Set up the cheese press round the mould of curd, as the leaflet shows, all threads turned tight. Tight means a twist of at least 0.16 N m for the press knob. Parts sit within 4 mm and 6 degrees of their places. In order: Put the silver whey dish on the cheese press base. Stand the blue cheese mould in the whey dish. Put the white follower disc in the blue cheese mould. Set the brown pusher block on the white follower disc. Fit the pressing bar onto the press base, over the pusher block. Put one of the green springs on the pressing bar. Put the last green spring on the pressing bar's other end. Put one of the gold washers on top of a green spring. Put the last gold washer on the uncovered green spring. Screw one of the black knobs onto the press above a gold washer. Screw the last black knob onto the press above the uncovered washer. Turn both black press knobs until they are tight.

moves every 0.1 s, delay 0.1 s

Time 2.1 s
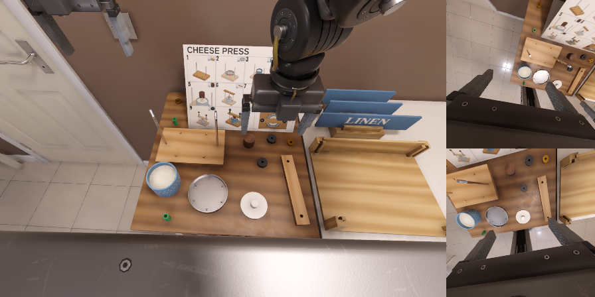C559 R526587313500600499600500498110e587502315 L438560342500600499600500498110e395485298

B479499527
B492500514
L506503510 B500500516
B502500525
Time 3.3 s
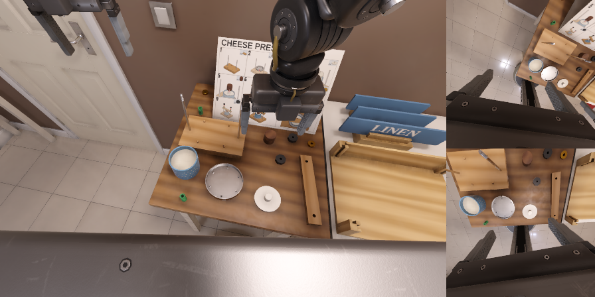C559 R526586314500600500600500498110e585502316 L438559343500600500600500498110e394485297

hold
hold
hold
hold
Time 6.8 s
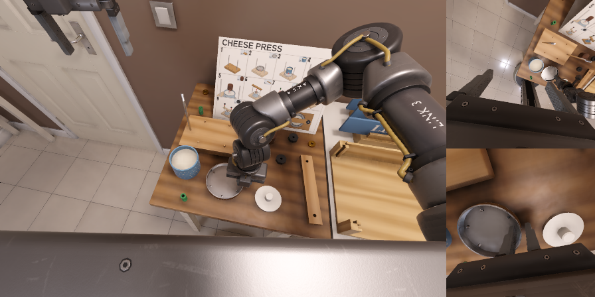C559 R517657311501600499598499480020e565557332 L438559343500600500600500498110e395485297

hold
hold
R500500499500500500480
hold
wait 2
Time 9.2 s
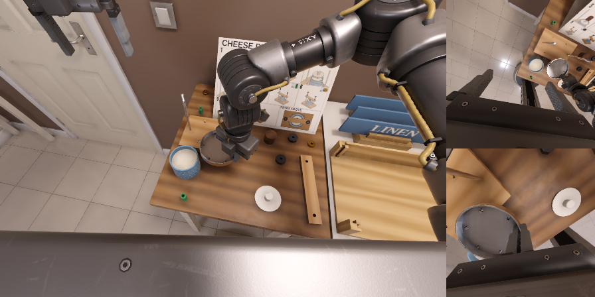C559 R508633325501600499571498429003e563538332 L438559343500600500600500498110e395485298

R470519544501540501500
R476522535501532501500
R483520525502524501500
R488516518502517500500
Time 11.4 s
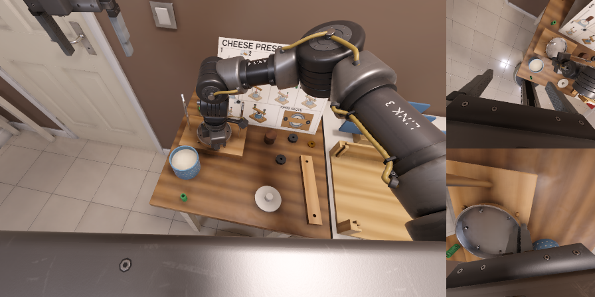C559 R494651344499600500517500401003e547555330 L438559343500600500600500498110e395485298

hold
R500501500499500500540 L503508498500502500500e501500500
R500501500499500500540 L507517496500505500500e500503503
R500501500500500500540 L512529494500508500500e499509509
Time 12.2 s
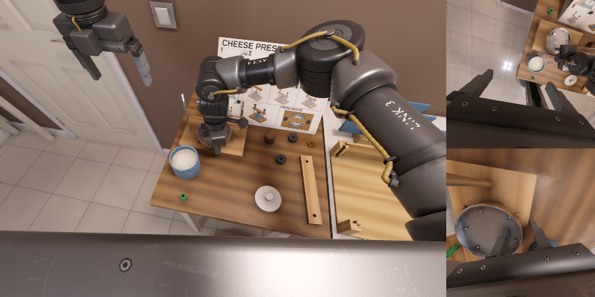C559 R494650344500600499517500401044e547555330 L445577340499600500598501482110e395490303

R510477490 L527563486500516499500e517530531
R521479478 L527564486500516500500e522533533
R532486466e532480504 L526564486500517500500e525537533
R540494458e536482503 L526563487500517500500e528540532
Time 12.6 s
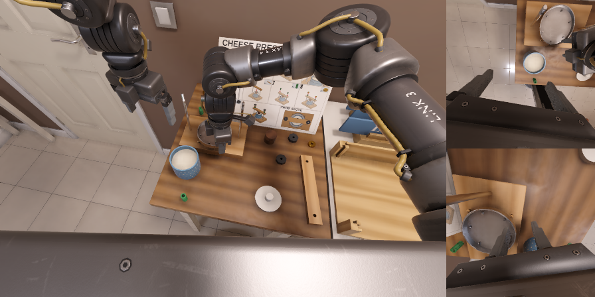C559 R499642338500600500517500401044e553549331 L455601335500600500592500461110e402502315

R543498454 L526562487500516499500e530542529
R543500453 L523556488500515499500e528540525
R543501453 L519547490500513499500
R544503453500500499500 L514534493501512500500
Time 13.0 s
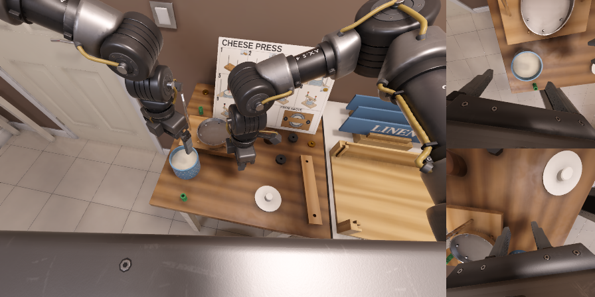C559 R515641322499600500517500401044e567545332 L464624330500600499582500443110e413518327

R543504453 L510525495501510500500
R538504458 L505513497
R532503465
R524503473
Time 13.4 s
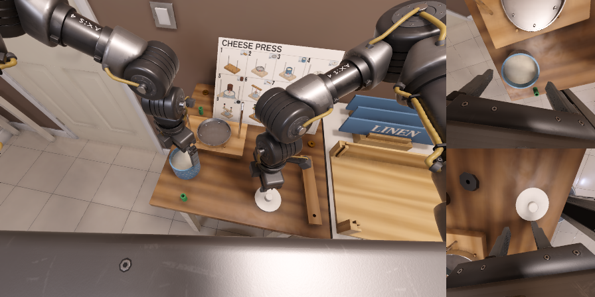C559 R530642305500600500517501401044e577547331 L467633328500600500575500434110e419526331

R517502481
R509502489 L500500500
R504501496
hold
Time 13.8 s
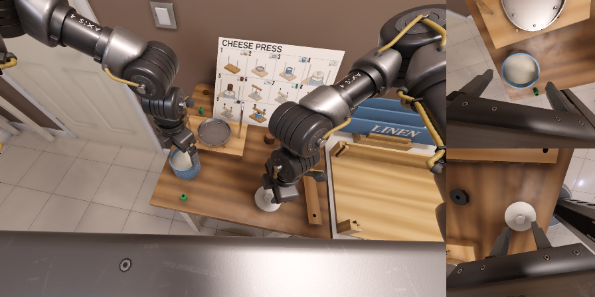C559 R537643298500600500516500401044e581549331 L468633328500600500575500434110e419526331

hold
hold
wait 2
R500505500 L499506500
R500511500 L499514500
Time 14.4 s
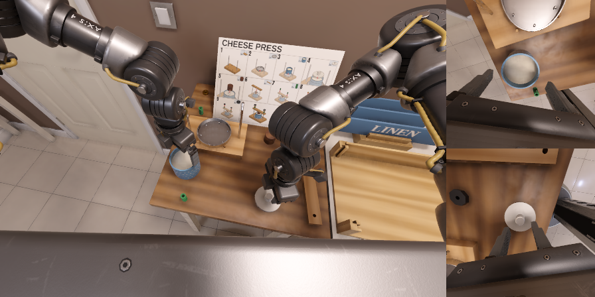C559 R537643298500600500517500401044e581549331 L468633328500600500575500434110e419526331

R500518500 L499522499e497523505
R500521501 L500525500e496530505
R500523501 L500528500
R500522501 L500527500
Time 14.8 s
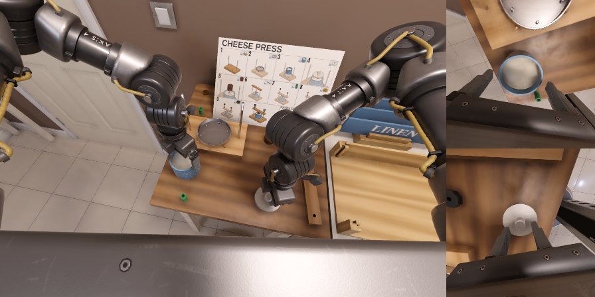C559 R537650299500600500517500401044e581555330 L467641328500600500575500434110e418534332

R500517500 L500521500
R500512499 L500515499
hold
L500503499
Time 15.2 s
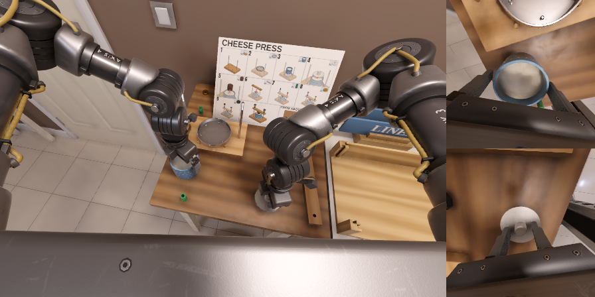C559 R537656299500600500517500401044e582562329 L467649328500600500575500434110e419542333

hold
hold
R501500500500500500470 L500499500500500500478
hold
hold
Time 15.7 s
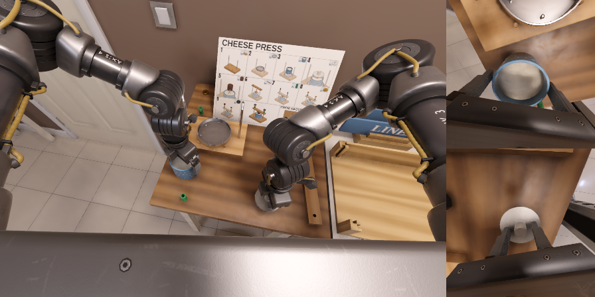C559 R537656299500600500517500401042e582562329 L467649328500600500575500434110e419543333

L500500500
hold
hold
hold
L500500500500500500504
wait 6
L500493499
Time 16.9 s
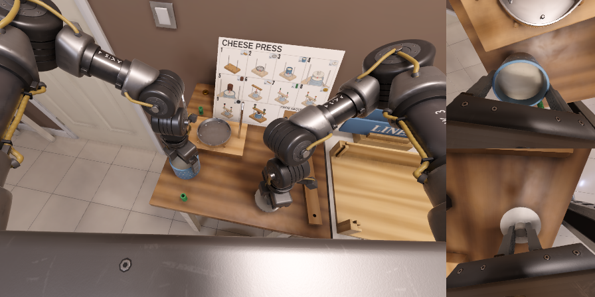C559 R537656299500600500517500401023e583562329 L467649328500600500575500434095e419543333

L502485499
L510476496
L519470492
L533465495e527473500
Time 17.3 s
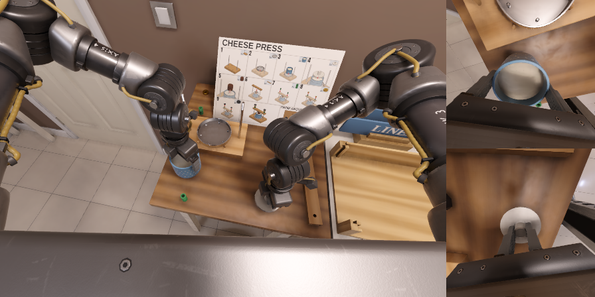C559 R537656299500600500517500401023e583562329 L469643327500600500575500434095e420539333

L542464504e535472499
L546472521e538479499
L543481536e535488499
L533491549e529496499
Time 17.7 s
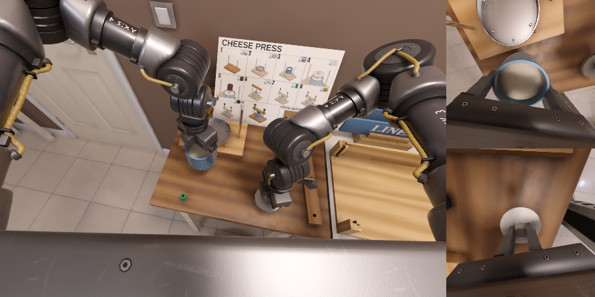C559 R537656299500600500517500401023e582562330 L484632331499600500575500434095e431530333

L523496556e524503500
L511500554e518505500
L503500547e514504500
L497500536
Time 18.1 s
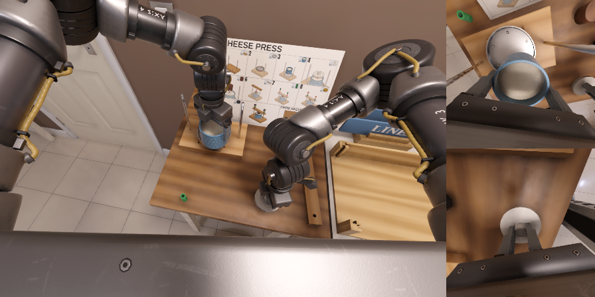C559 R537656299500600500517500401023e582562329 L493631350500600499575500434095e441530333

L495499526
L496499514
hold
hold
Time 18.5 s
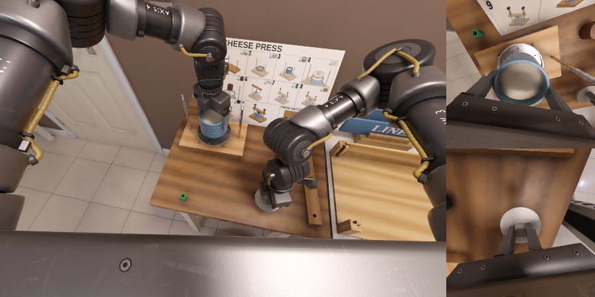C559 R537656299500600500517500401023e583562329 L491631359500600500575500434095e444532333

hold
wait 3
L500502499
L500506499
L500510499
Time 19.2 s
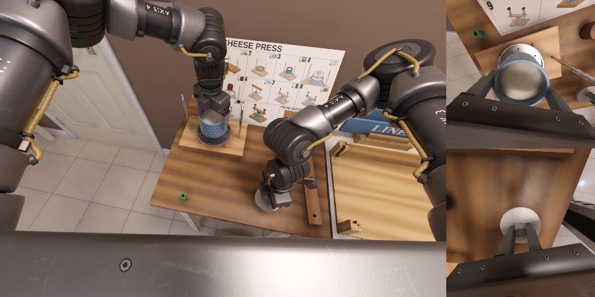C559 R537656299500600500517500401023e583562329 L491631359500600500575500434095e444532333

L500511500
L500512500
L500513499
L500511499
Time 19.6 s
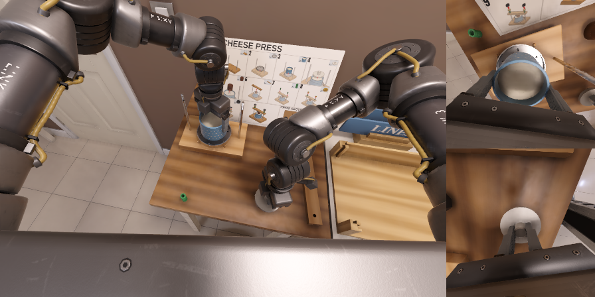C559 R537656299500600500517500401023e582562329 L491636359500600500575500434095e444535333

L500508500
L500504500
L500502499
L500500499
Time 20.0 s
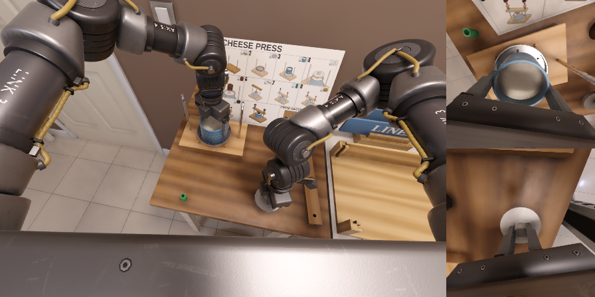C559 R537656299500600500517500401023e583562329 L491640359500600500575500434095e445538334

hold
hold
L500501499500500500515
hold
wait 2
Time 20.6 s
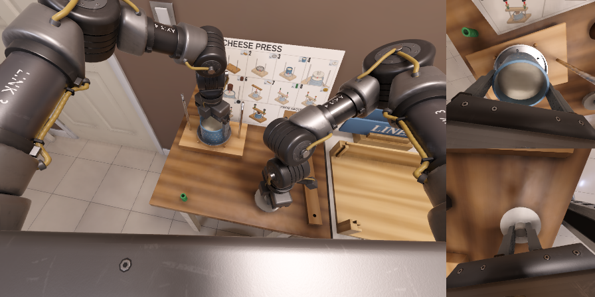C559 R537656299500600500517500401023e583562329 L491640359500600500575500434106e445539334

hold
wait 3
L499496500
L499489500
R499495500 L499478499500501500500
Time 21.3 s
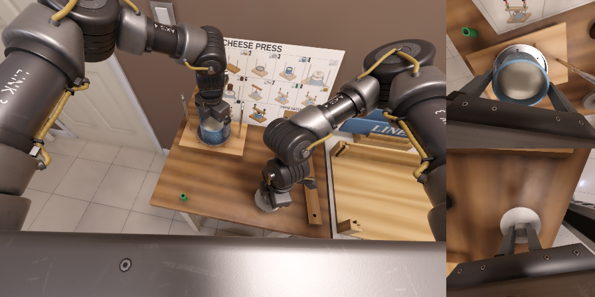C559 R537656299500600500517500401023e582562329 L491640359500600500575500434110e445539334

R499487500e498485502 L499469497500502500500e495475496
R498476502500499500500e496474503 L495469485500506500500e487472496
R495467507500497500500e496465503 L487479465500511500500e477474496
R487460516500494500500e495458502 L480492446500514500500e470482497
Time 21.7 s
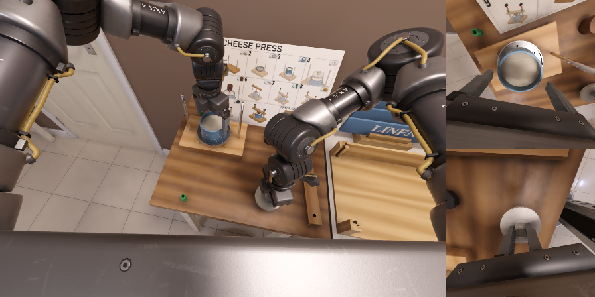C559 R536651299500600500517500402023e581558330 L490629356500600500572500430110e442531333

R477455528500493500500 L476501438500515500500
R470457538500492500500 L475508436499515500500
R466462546500492500500 L474513434499515500500
R464468549500492500500 L475517434499515500500e486509502
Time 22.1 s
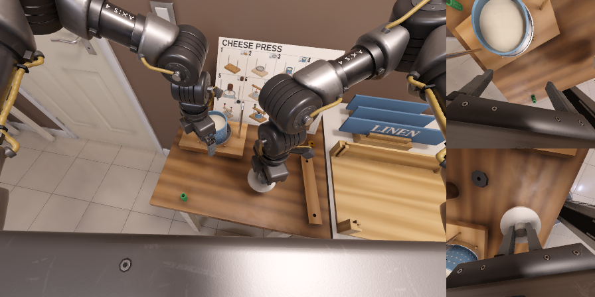C559 R528634311500600500527500404023e579541331 L481630333500600501557501418110e431526332

R463473551500492500500 L476520435499515500500e496513503
R462477552500492500500 L478521440499514500500e504517504
R460481554501492500500 L480521447499512500500
R459485554501492501500 L485518459499509500500
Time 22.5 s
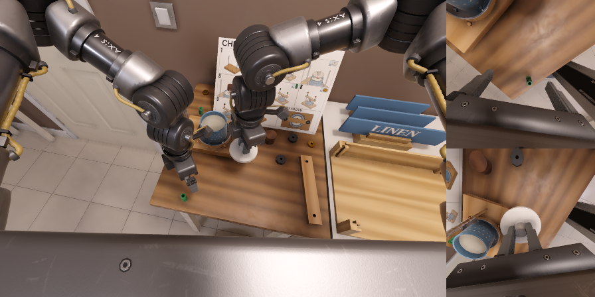C559 R513625330500600499537499407023e571532330 L472637309500600500540500408110e429531333

R459489555501492501500 L489515471499507500500
R463494551501493500500 L493511482500505500500
R468498545501493500500
R474501536501494500500
